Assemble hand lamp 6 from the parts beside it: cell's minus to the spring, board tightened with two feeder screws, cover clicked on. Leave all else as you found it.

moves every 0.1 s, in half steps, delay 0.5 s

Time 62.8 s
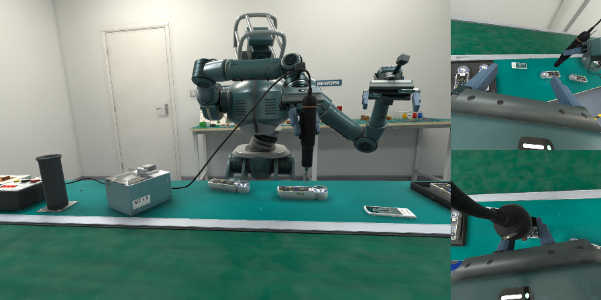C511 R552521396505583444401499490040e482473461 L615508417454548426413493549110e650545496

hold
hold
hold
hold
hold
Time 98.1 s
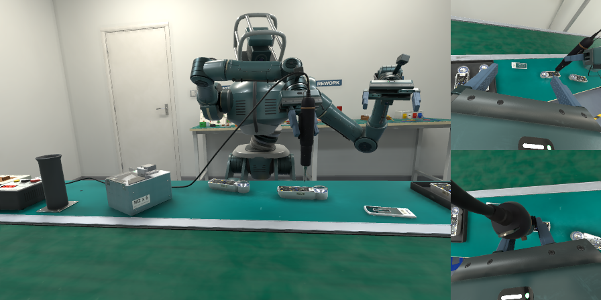C511 R553523402505582443400500492040e481472461 L615508417454548426413493549110e650545496

hold
hold
hold
hold
hold
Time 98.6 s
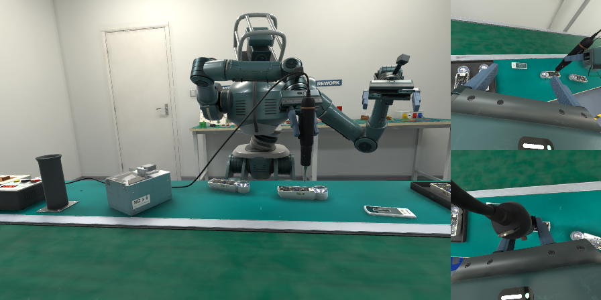C511 R553523402505582443400500492040e481472461 L615508417454548426413493549110e650545496

hold
hold
R502508501498498499500
R502518501
R501516502
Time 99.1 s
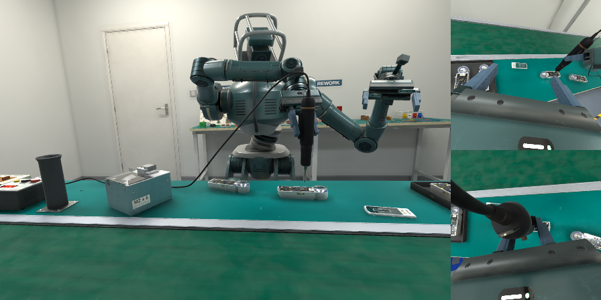C511 R553523402505582443400500492040e481472461 L615508417454548426413493549110e650545496

R501506502
R501502502
hold
hold
hold
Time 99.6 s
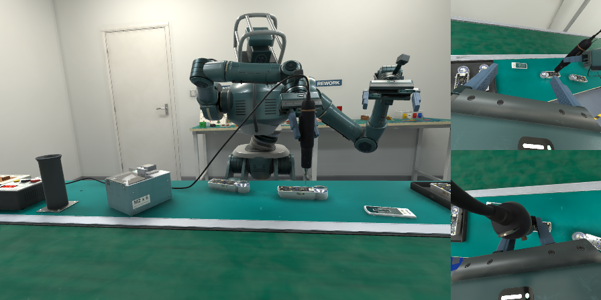C511 R554525402506582442400501491040e480473461 L615508417454548426413493549110e650545496

hold
hold
hold
hold
hold
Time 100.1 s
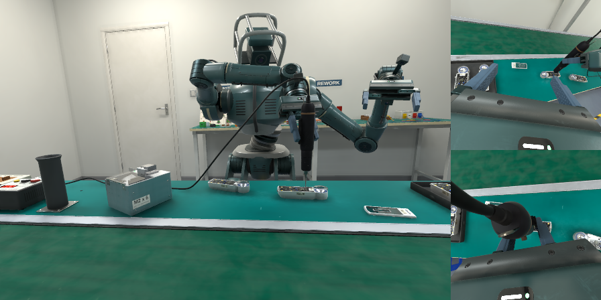C511 R554526402506582442400501491040e480473461 L615508417454548426413493549110e650545496

hold
hold
hold
hold
hold
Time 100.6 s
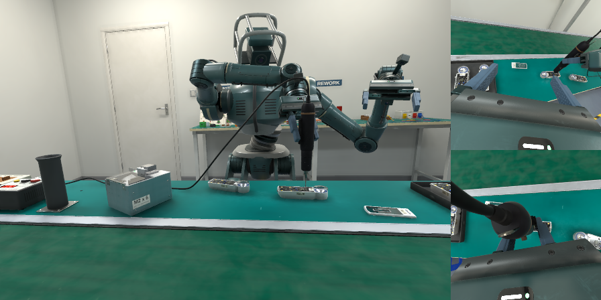C511 R554526402506582442400501491040e480473461 L615508417454548426413493549110e650545496

hold
hold
hold
hold
hold
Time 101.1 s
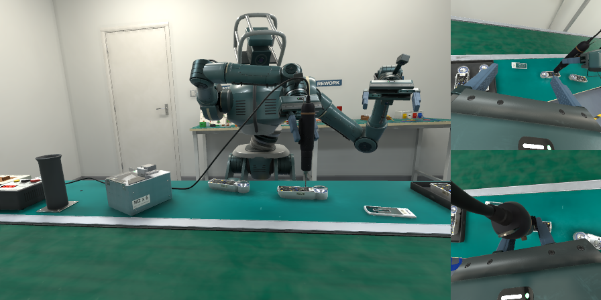C511 R554526402506582442400501491040e480473461 L615508417454548426413493549110e650545496

hold
hold
hold
hold
hold
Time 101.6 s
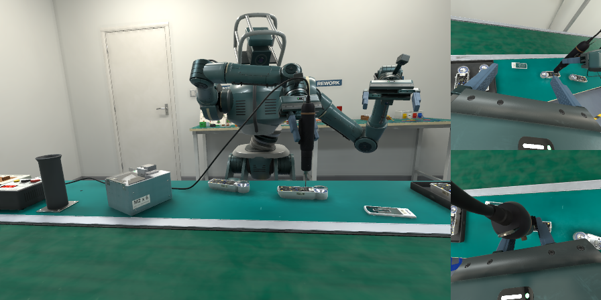C511 R554526402506582442400501491040e480473461 L615508417454548426413493549110e650545496

hold
hold
hold
hold
hold
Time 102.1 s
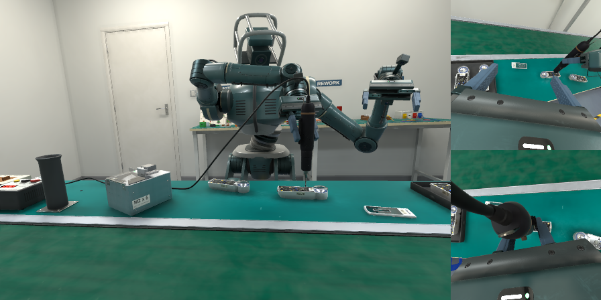C511 R554526402506582442400501491040e480473461 L615508417454548426413493549110e650545496

hold
hold
hold
hold
hold
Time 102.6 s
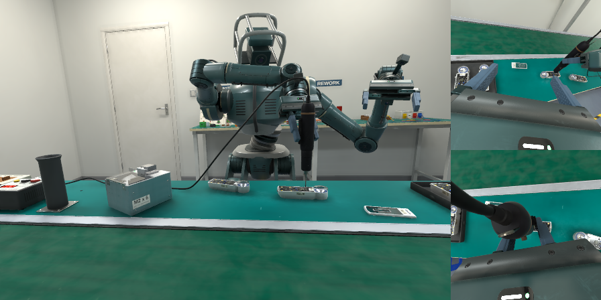C511 R554526402506582442400501491040e480473461 L615508417454548426413493549110e650545496

hold
hold
hold
hold
hold
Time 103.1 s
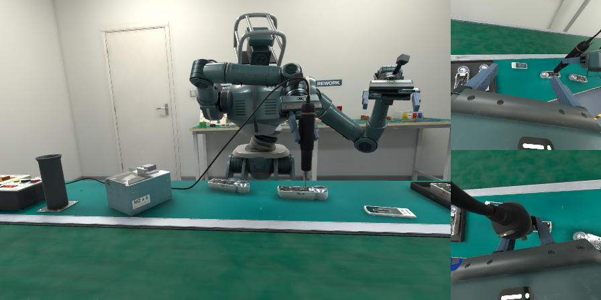C511 R554526402506582442400501491040e480473461 L615508417454548426413493549110e650545496

hold
hold
hold
hold
hold
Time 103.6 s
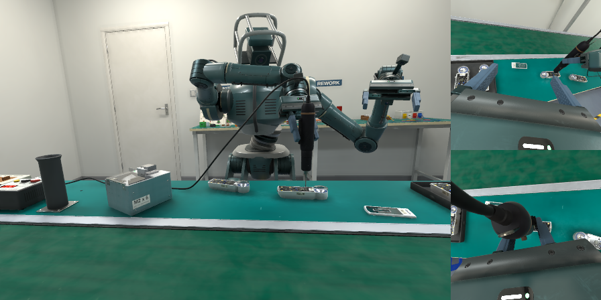C511 R554526402506582442400501491040e480473461 L615508417454548426413493549110e650545496

hold
R499498502
R499500502
hold
hold
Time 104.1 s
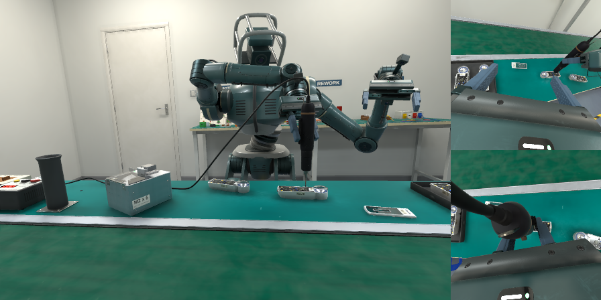C511 R554526402506582442400501491040e480473461 L615508417454548426413493549110e650545496

hold
hold
hold
hold
hold
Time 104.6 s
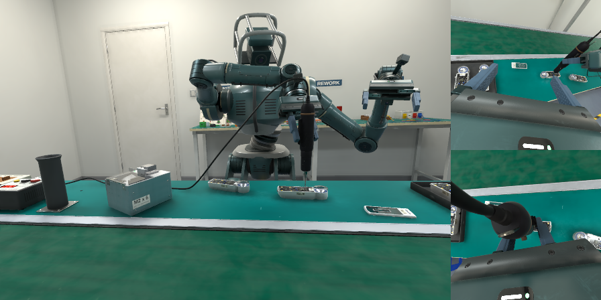C511 R554527403506582442400501491040e480473461 L615508417454548426413493549110e650545496

hold
hold
hold
hold
hold
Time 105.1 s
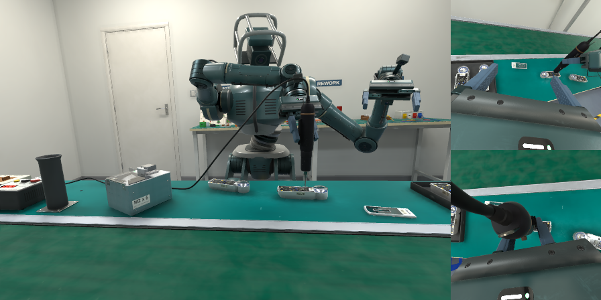C511 R554527403506582442400501491040e480473461 L615508417454548426413493549110e650545496

hold
hold
hold
hold
hold
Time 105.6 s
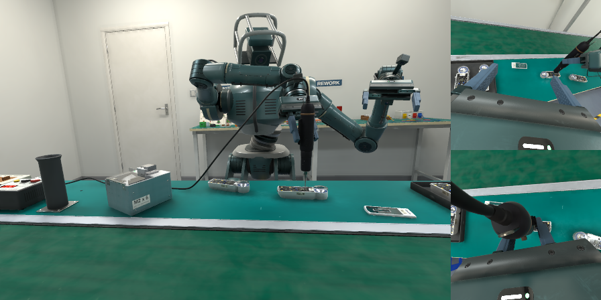C511 R554527403506582442400501491040e480473461 L615508417454548426413493549110e650545496

hold
hold
hold
hold
hold
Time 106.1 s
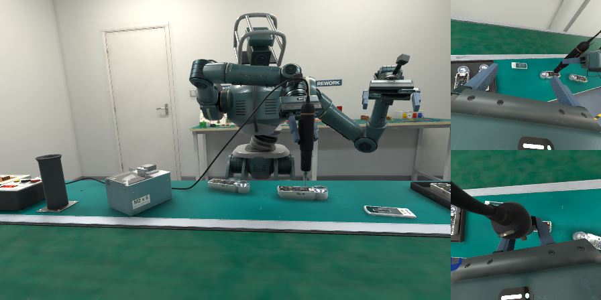C511 R554527403506582442400501491040e480473461 L615508417454548426413493549110e650545496

hold
hold
hold
hold
hold
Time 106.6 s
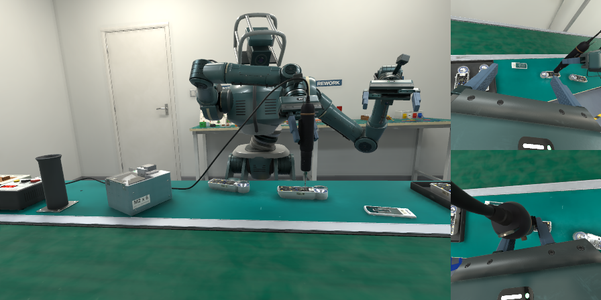C511 R554527403506582442400501491040e480473461 L615508417454548426413493549110e650545496

hold
hold
hold
hold
hold
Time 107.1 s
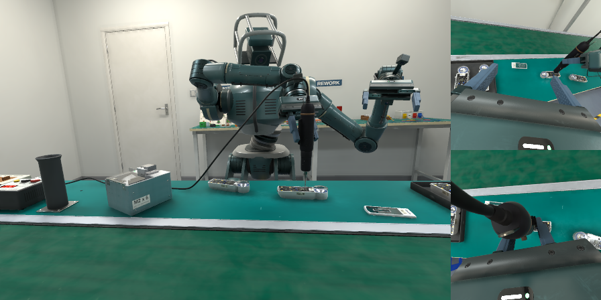C511 R554527403506582442400501491040e480473461 L615508417454548426413493549110e650545496

hold
hold
hold
hold
hold
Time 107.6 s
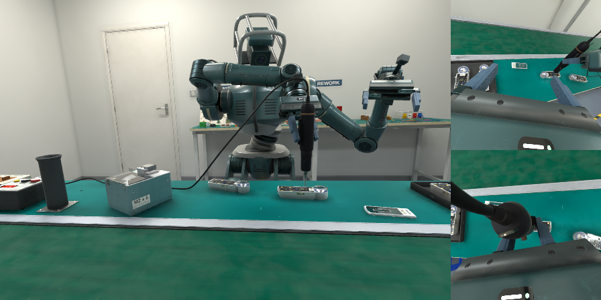C511 R554527403506582442400501491040e480473461 L615508417454548426413493549110e650545496

hold
hold
hold
hold
hold
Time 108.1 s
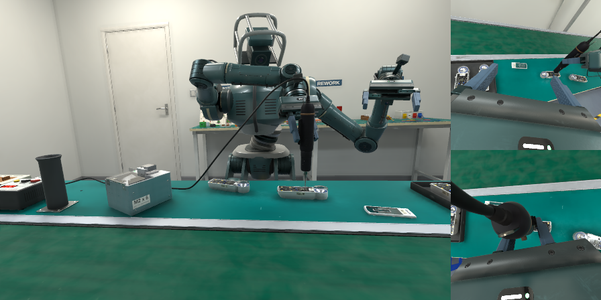C511 R554527403506582442400501491040e480473461 L615508417454548426413493549110e650545496

hold
hold
hold
hold
hold
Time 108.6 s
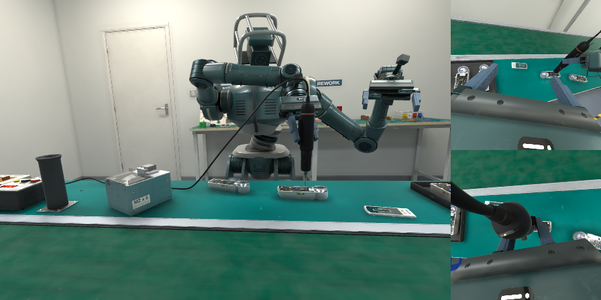C511 R554527403506582442400501491040e480473461 L615508417454548426413493549110e650545496

hold
hold
hold
hold
hold
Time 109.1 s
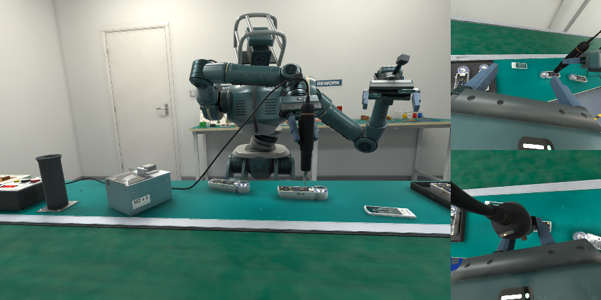C511 R554527403506582442400501491040e480473461 L615508417454548426413493549110e650545496

hold
hold
hold
hold
hold
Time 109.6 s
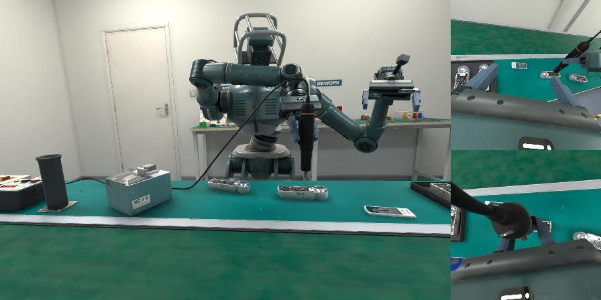C511 R554527403506582442400501491040e480473461 L615508417454548426413493549110e650545496

hold
hold
R500502500
R500508500
R501512502
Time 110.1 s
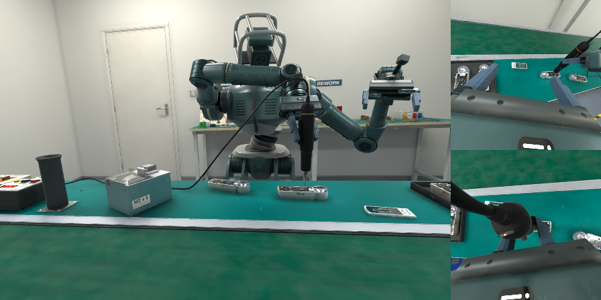C511 R554527403506582442400501491040e480473461 L615508417454548426413493549110e650545496

R501512502
R498516501
R500518500
hold
hold
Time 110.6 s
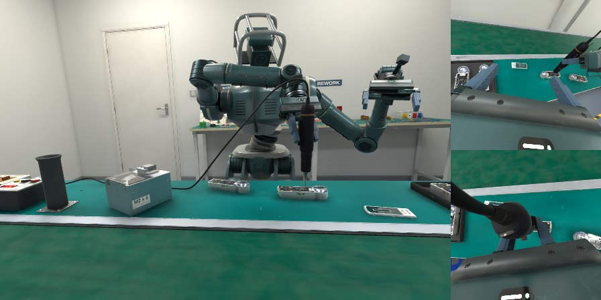C511 R554528403506581442400501491040e480474461 L615508417454548426413493549110e650545496

hold
hold
hold
hold
hold
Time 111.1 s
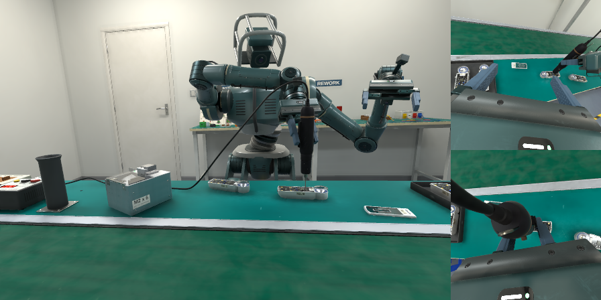C511 R554529403506581442400501491040e480474460 L615507417454548426413493549110e650545496

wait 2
R498478501
R494448500504502501500
R469430492512514499500
R440440488522528498500
R412464483531538498500
R398484483534542497500
R390494485536542494500
R387500488535542490500
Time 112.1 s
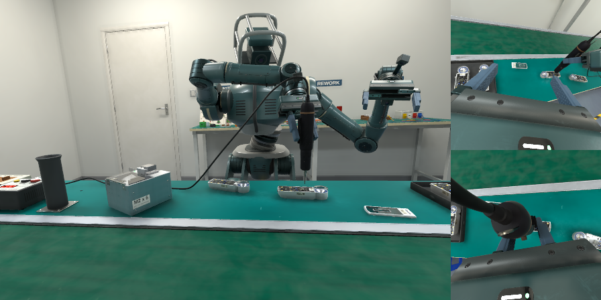C511 R552522403505583444400501493040e479471462 L615508417454548426413493549110e650545496

R388502494532540489500
R391502497530538488500
R392504501527536486500
R391506505525536485500
R393508511524536483500
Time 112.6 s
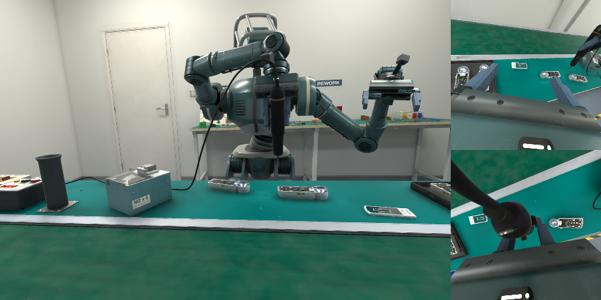C511 R526516398493596473404501529040e472472462 L615508417454548426413493549110e650545496

R394510513524534481500
R397510516521532480500
R396510523519534478500
R395512527516534477500
R398514530516534477500
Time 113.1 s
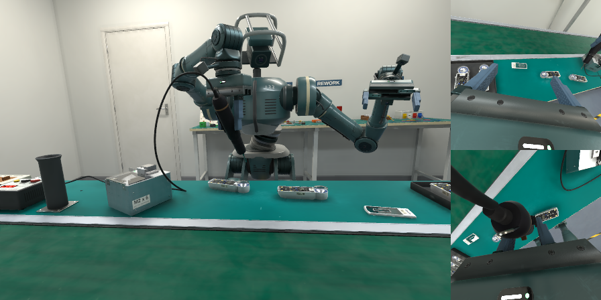C511 R496518398502600501421501562040e458477463 L615508417454548426413493549110e650545496

R403514533516534477500
R404516537514532475500
R407516538511532474500
R406516543509534473500
R411518546507534471500e436524561
